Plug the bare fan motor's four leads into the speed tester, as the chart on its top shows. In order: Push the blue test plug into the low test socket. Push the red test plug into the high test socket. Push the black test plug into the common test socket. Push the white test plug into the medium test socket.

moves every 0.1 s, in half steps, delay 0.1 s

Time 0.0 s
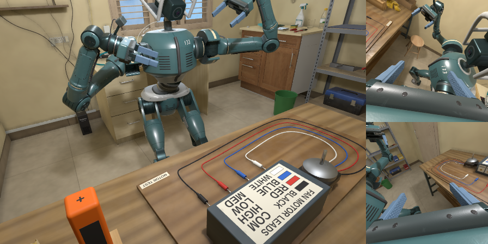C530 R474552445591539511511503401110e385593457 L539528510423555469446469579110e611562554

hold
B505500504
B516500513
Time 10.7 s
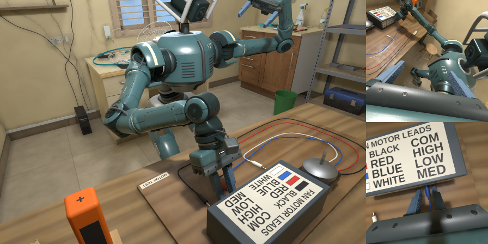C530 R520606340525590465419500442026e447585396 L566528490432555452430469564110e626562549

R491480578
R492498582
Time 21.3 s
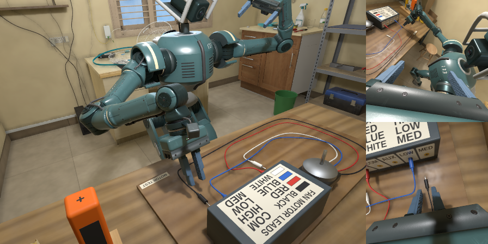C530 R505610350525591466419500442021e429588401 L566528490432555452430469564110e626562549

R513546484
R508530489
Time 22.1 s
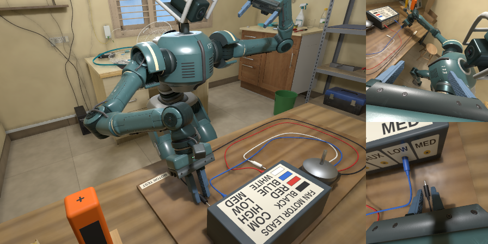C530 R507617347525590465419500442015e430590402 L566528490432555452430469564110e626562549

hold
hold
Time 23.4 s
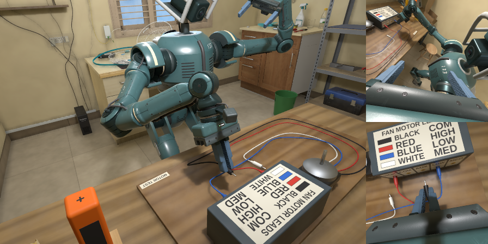C530 R528601357525590465419500442010e450586396 L566528490432556452430469564110e626562549

R553540512
R529538499
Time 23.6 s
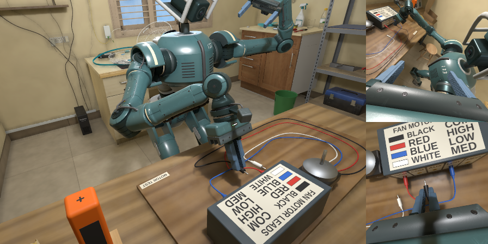C530 R534605358525590465419500442010e454588396 L566528490432556452430469564110e626562549

R514524492
R506512491
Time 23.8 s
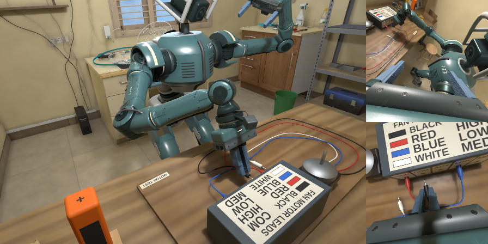C530 R535608357525590465419500442010e455589396 L566528490432556452430470564110e626562549

R503506493
R503502496
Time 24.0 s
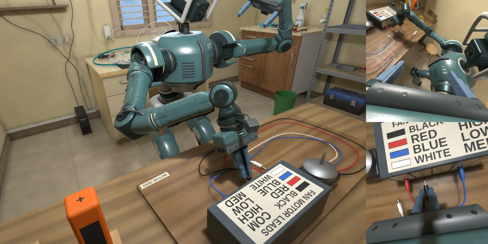C530 R536609357526590465419500442010e456589396 L566528490432555452430469564110e626562549

hold
hold
hold
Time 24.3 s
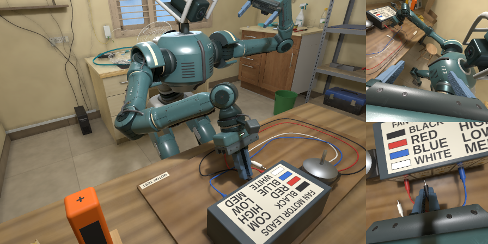C530 R536609357526590465419500442010e456589396 L566528490432555452430469564110e626562549

hold
R503500496
R505500495
R507500493
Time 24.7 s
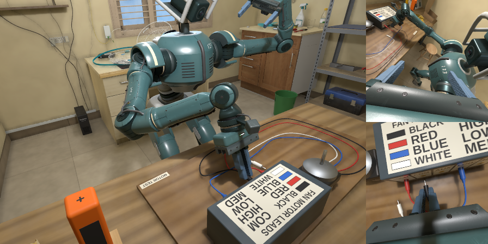C530 R536609356526590465419501442010e457589396 L566528490432555452430469564110e626562549

R508500491
R506500491
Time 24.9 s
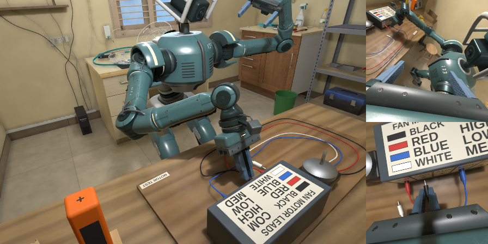C530 R537609355526590465419501442010e458589396 L566528490432555452430469564110e626562549

R506500491
R506498491
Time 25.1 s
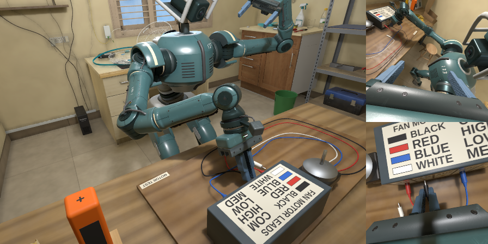C530 R538609354526590465419501442010e458588396 L566528490432555452430469564110e626562549

R506498491
R506500491
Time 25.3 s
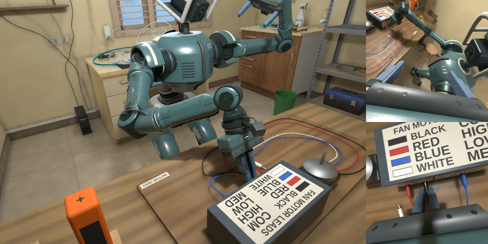C530 R538609353525590465419501442010e459588396 L566528490432555452430470564110e626562549

R508500489
R509500487
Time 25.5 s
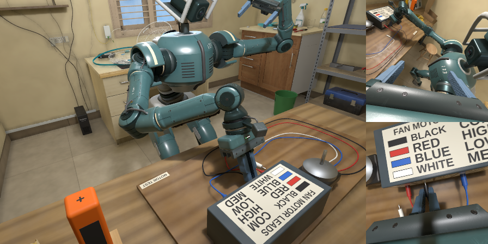C530 R539609353525590466419501442010e460588396 L566528490432555452430470564110e626562549

R509500487
R509500483
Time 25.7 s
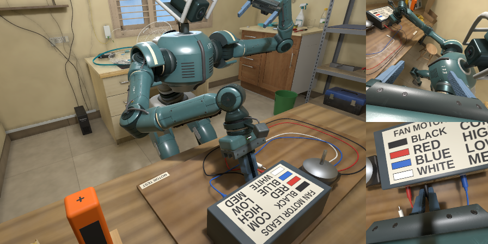C530 R539609352525591466419500442010e461587396 L566528490432555452430470564110e626562549

R512500480
R512500480
